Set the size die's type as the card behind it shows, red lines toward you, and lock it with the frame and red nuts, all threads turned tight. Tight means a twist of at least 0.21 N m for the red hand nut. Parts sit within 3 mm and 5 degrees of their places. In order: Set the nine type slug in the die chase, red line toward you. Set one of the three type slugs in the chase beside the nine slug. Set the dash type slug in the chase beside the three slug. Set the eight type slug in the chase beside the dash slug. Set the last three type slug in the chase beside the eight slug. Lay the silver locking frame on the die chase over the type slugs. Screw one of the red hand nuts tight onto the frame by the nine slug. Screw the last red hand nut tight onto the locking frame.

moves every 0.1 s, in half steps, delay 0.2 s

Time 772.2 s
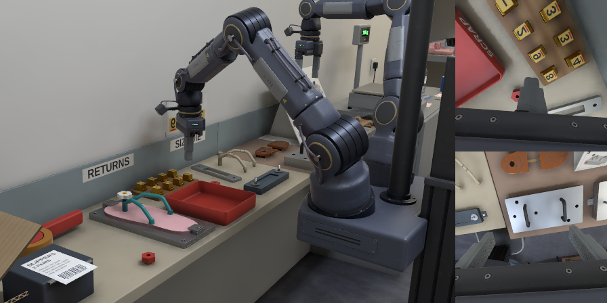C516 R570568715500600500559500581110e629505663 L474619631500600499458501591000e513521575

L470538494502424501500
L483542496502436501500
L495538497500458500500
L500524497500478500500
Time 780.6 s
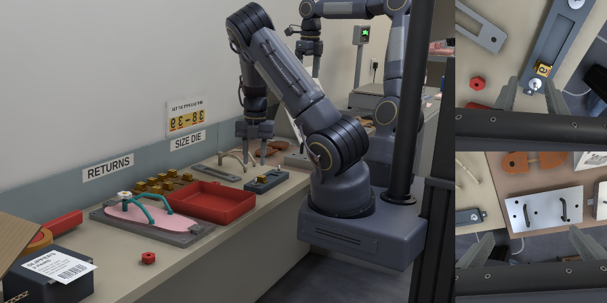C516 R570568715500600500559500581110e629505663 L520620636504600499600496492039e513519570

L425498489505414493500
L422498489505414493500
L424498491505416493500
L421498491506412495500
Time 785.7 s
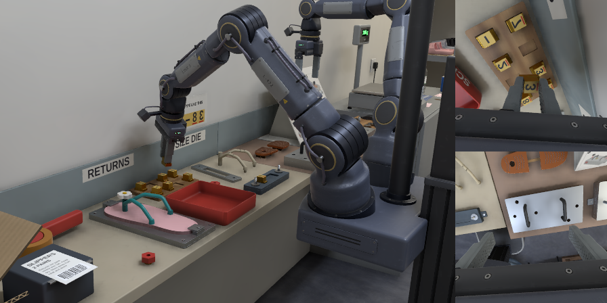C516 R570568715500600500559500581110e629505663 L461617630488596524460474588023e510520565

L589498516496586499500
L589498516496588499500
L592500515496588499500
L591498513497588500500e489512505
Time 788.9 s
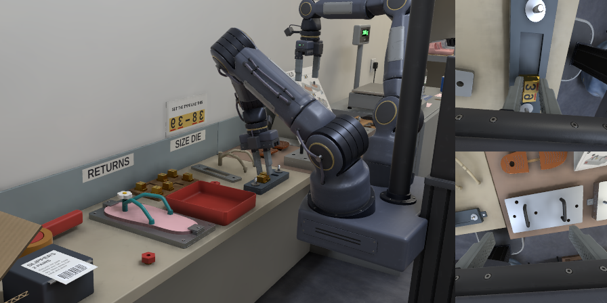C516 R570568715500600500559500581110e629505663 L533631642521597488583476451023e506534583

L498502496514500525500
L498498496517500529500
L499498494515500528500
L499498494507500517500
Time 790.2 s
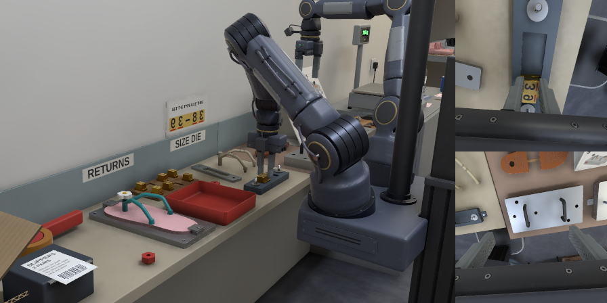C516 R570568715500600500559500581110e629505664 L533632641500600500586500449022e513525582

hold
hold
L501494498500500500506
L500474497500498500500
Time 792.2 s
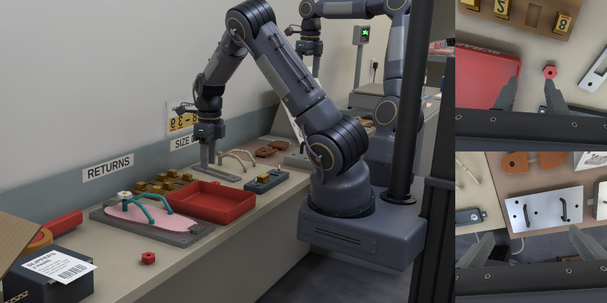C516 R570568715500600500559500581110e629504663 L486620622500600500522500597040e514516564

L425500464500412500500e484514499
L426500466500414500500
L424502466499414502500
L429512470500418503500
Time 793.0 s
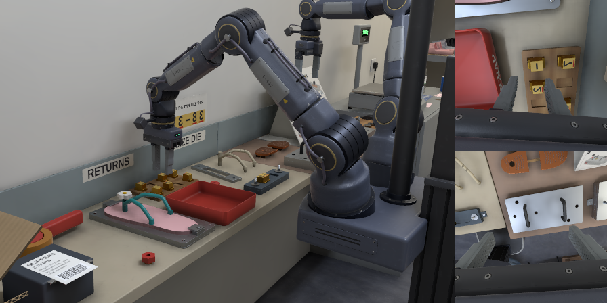C516 R570568715500600500559500581110e629505663 L457623610500600500420500560040e508522567

hold
L503500500500500500500
hold
L501500498
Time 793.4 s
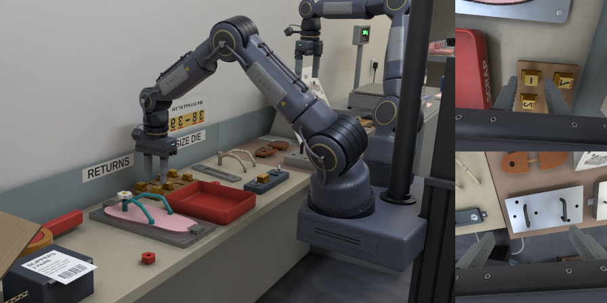C516 R570568715500600500559500581110e629505663 L455629609500600500414500552040e505525569

L501510498
L501520498499498502500
L500526500
L500522500
L500518500
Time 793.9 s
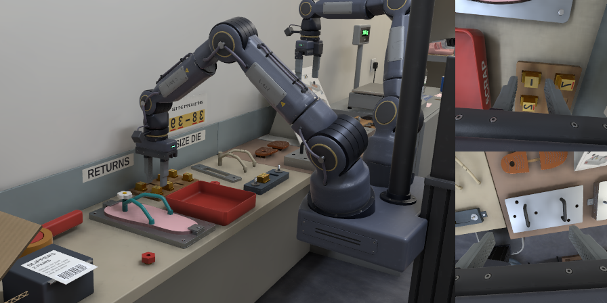C516 R570568715500600500559500581110e629505663 L455632609500600499414500551040e505527570

L501510498
L501504498
L501500498
hold
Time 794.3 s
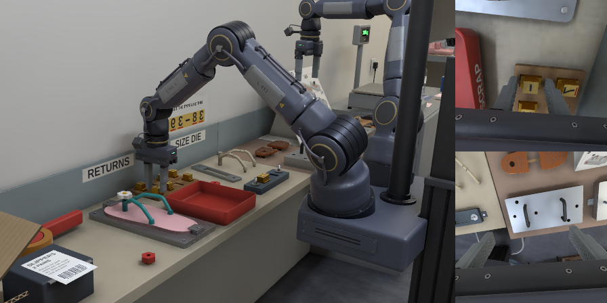C516 R570568715500600500559500581110e629505663 L455635609500600499414500551040e504528571

L501498498500500500461
hold
hold
hold
hold
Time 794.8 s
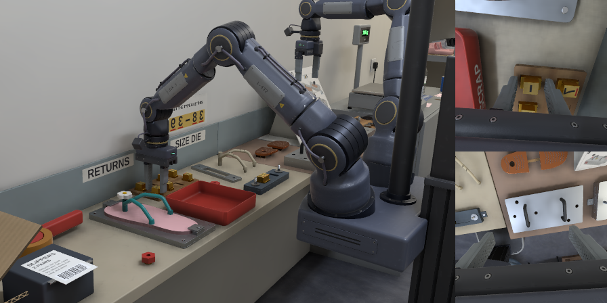C516 R570568715500600500559500581110e629505663 L455635609500600499414500551035e504528571

hold
hold
hold
L501480498502502501500
L503458500502508501500
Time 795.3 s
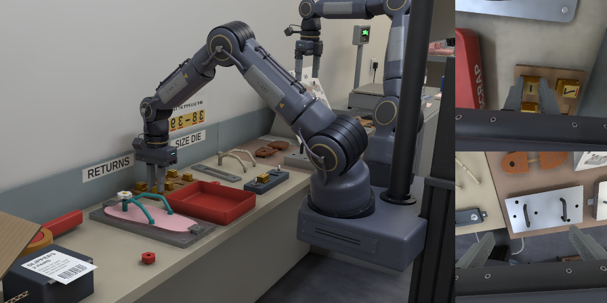C516 R570568715500600500559500581110e629505663 L455635609500600499414500551021e504528571

L511432505500532500500
L526422511498558499500
L548432522500576500500
L569450531501584498500
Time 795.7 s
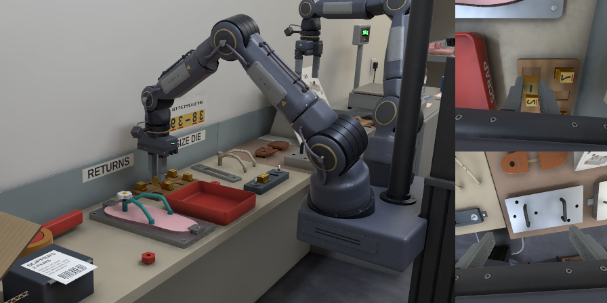C516 R570568715500600500559500581110e629505663 L457624610499600500427500568021e507522567

L580474536500588500500e518480485
L583488538500588500500
L586496538498588499500
L586498538498586499500
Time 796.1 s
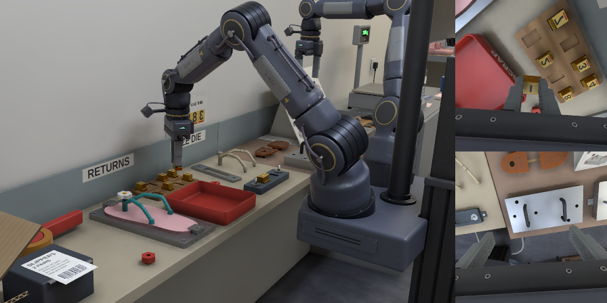C516 R570568715500600500559500581110e629505663 L472617617499600500481500598021e512517563

L587498539500588500500
L584498537501586498500
L584498537501588498500
L586500538498588499500
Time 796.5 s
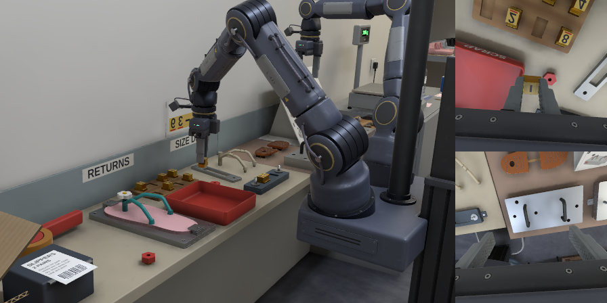C516 R570568715500600500559500581110e629505663 L488617624499600500535501593021e514515564

L586500538500588500500
L586498538501588498500
L586498538501588498500e496512524
L586498538500588500500
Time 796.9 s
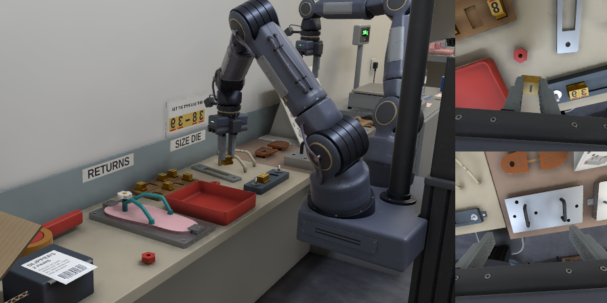C516 R570568715500600500559500581110e629505663 L508617634500600500588500547021e516516568

L584500537500588500500
L584502537500588500500
L578514535500582500500
L571528530500574500500
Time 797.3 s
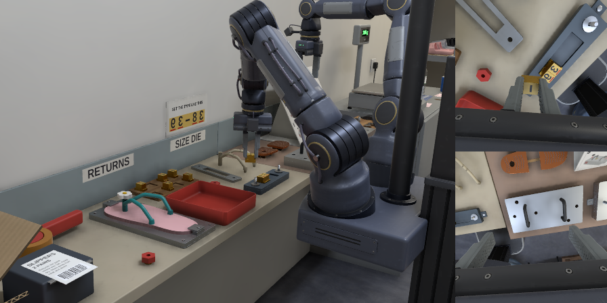C516 R570568715500600500559500581110e629505663 L526617642500600500599500484021e516518575

L548540519501548498500
L523542509501524498500
L504526501
hold
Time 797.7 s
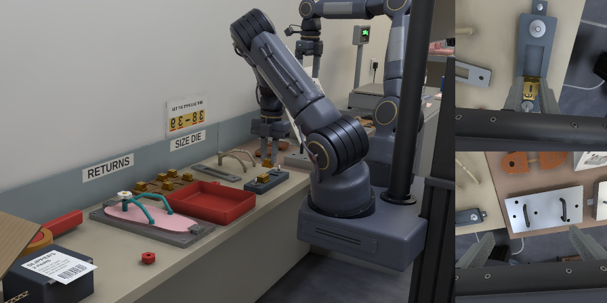C516 R570568715500600500559500581110e629505663 L536625647500600500586500449021e516524584

hold
hold
L501504496
L501512496
L501516496
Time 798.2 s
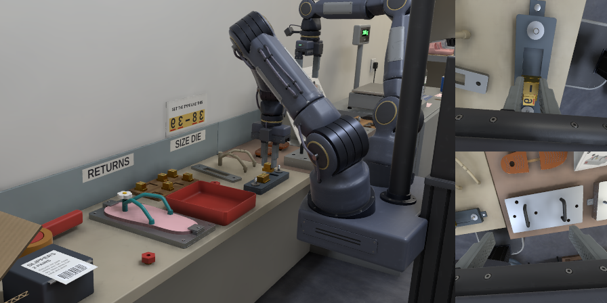C516 R570568715500600500559500581110e629505663 L536626647500600500586500449021e516524584

L500516497
L500514497
L500512497
L498508496
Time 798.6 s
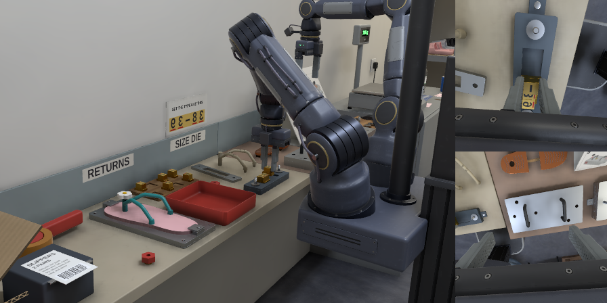C516 R570568715500600500559500581110e629505663 L536629646500600500586500449021e516525586

L498508496
L499506494
L499504494
L501502496
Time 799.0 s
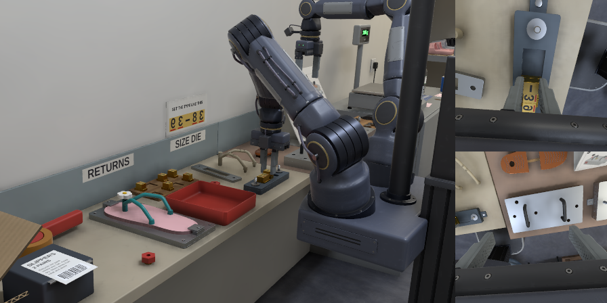C516 R570568715500600500559500581110e629505663 L536632646500600500586500449021e515526586

L501504496
L501504496499500502500
hold
hold
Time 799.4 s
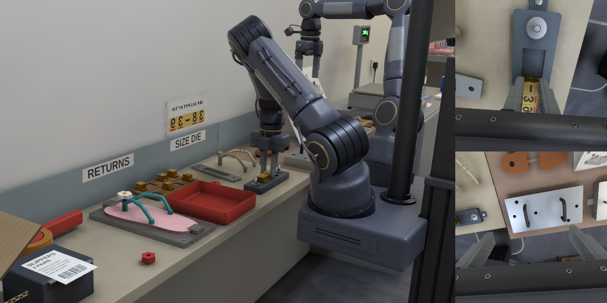C516 R570568715500600500559500581110e629505663 L536633646500600500586500449021e515527587

L498498496500500500512
hold
hold
hold
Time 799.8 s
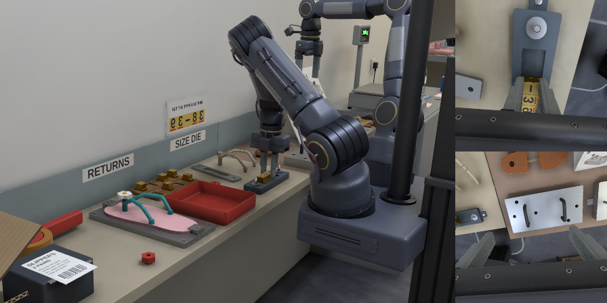C516 R570568715500600500559500581110e629505663 L536633646500600500586500449021e515527587

hold
hold
L501496498500500500506
L501476498500498500500e495494489
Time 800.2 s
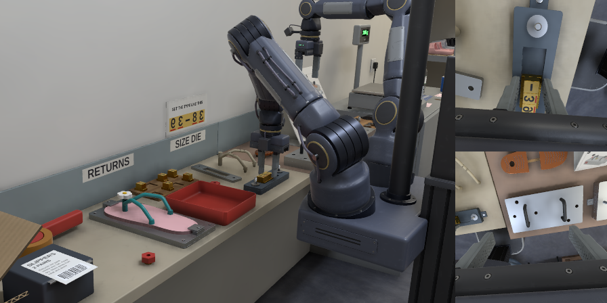C516 R570568715500600500559500581110e629505663 L535633646500600500586500449033e515527587

L497452498500492500500
L482442497500464500500
L469448495500436500500
L455462495500420500500
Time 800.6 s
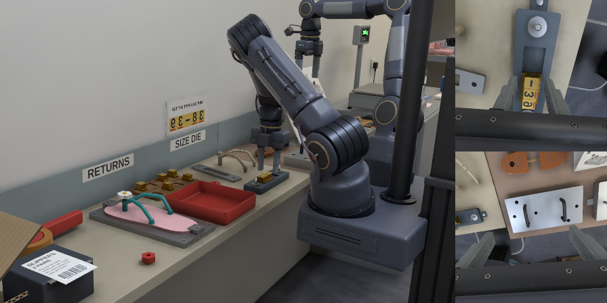C516 R570568715500600500559500581110e629504663 L535627646500600500588500453039e516523583

L444478493500416500500
L440490492502414501500
L440496492502414501500
L439498494500414500500
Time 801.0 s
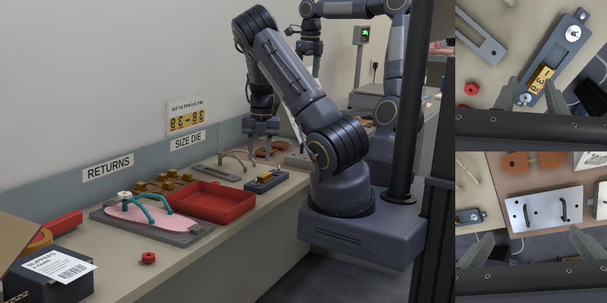C516 R570568715500600500559500581110e629504664 L526620645500600500600500501039e517520580

L437498492500414500500
L440498492500414500500e496504499
L440498492500414500500
L438500491500414500500
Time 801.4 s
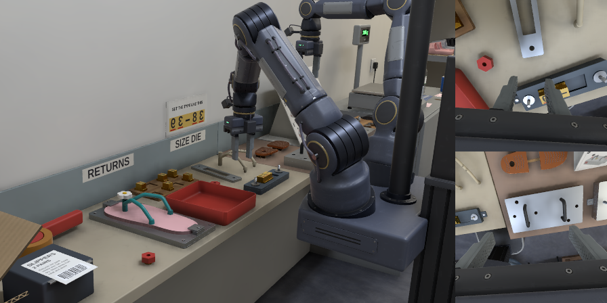C516 R570568715500600500559500581110e629504664 L513620644500600500581500559039e518519579

L441500493502416501500
L440498495500416503500
L441498493499416502500
L440500492500414500500
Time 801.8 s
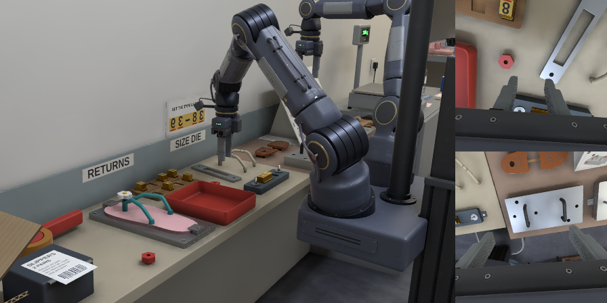C516 R570568715500600500559500581110e629504663 L501620643500600500530500595039e518519579

L439500494502414501500
L439500494502414501500
L441502493500416500500
L442514492500414500500e485526519
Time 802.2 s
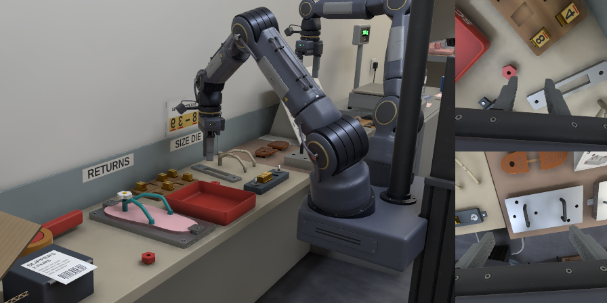C516 R570568715500600500559500581110e629504663 L486620642500600500463500593039e517522582

L449528493500422500500
L466538493502446501500
L485538497502474501500
L497524498499490502500
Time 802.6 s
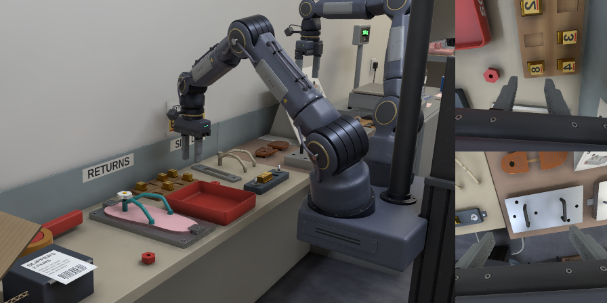C516 R570568715500600500559500581110e629505663 L475624641500600500418501557039e514527586

hold
hold
hold
L501510498503502500500
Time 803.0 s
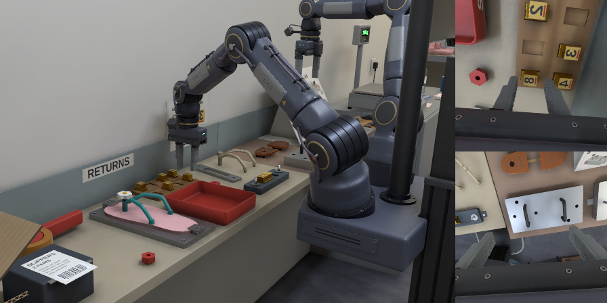C516 R570568715500600500559500581110e629504663 L474629641500600499414500551039e514529588

L501522498
L502526497
L504522498
L501516498
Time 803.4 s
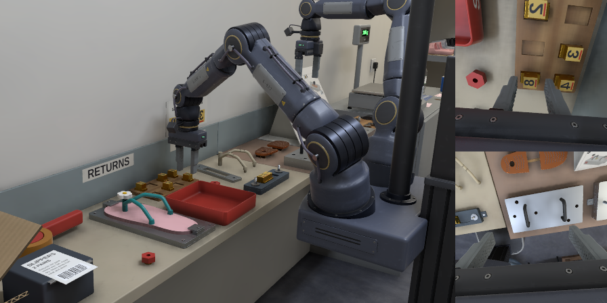C516 R570568715500600500559500581110e629505663 L474632641500600500414500551039e513529588

L501512498
hold
hold
L501498498500502500461
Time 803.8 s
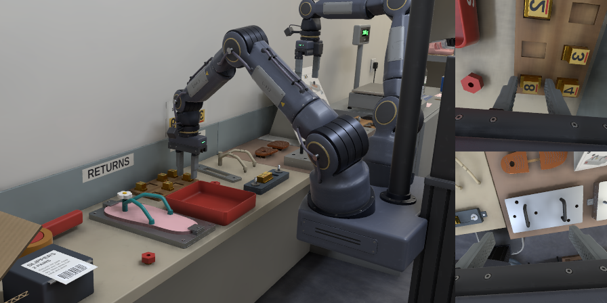C516 R570568715500600500559500581110e629505663 L474635641500600500414500551039e513531589

hold
hold
L500500497
hold
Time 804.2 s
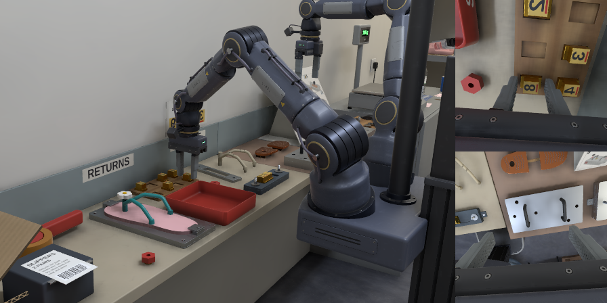C516 R570568715500600500559500581110e629505663 L474635641500600500415500552036e513531589

hold
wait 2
L502480497
L502460497500508500500
L507440500502534501500
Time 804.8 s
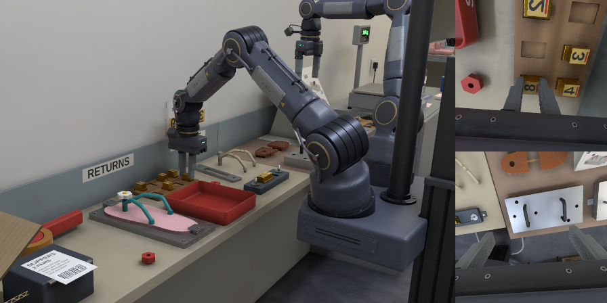C516 R570568715500600500559500581110e629505663 L474635641500600500415500552021e512531589

L516430501502562501500
L534436504500580500500
L547450506500584500500
L559470507500584500500
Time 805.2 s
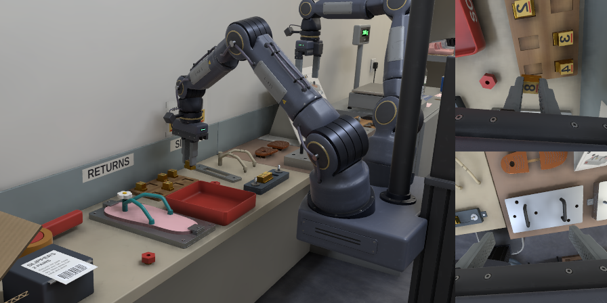C516 R570568715500600500559500581110e629504663 L477621642500600501440499580021e515524583

L566480507500584500500
L571488510500588500500
L571494510500588500500e501494491
L569498509500586500500e497498493
